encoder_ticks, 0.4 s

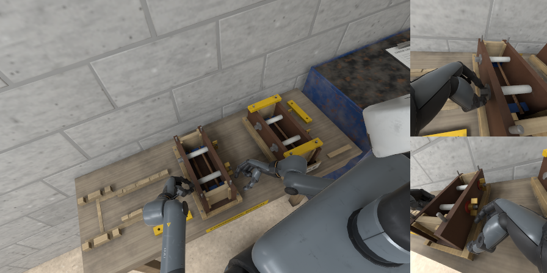R joints -23 33 -37 116 18 -24 64, 386 -67 68, 3 78 -63, 98 -15 -14, 33, tips 17 7 123, 25 68 123, 6 44 75, -13 40 67. L joints -7 33 -25 111 40 -45 41, 476 127 84, -10 -64 -77, -99 -2 14, 10, tips 17 -27 123, 25 -60 125, 6 -45 63, -14 -43 57. Torso joints 825. Base. Camera 99 185 931, 52 -23 -82, -53 -84 -10
1791,2421,1629,3370,2247,1774,2772,33,17,7,123,25,68,123,6,44,75,-13,40,67,1963,2418,1758,3314,2499,1539,2514,10,17,-27,123,25,-60,125,6,-45,63,-14,-43,57,825,0,0,2048

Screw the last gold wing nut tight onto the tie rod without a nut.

1770,2468,1703,3455,2263,1660,2831,42,17,7,123,27,86,125,6,44,75,-13,40,67,1961,2425,1765,3330,2503,1528,2520,33,17,-11,123,27,-83,124,6,-46,70,-14,-40,64,825,0,0,2048
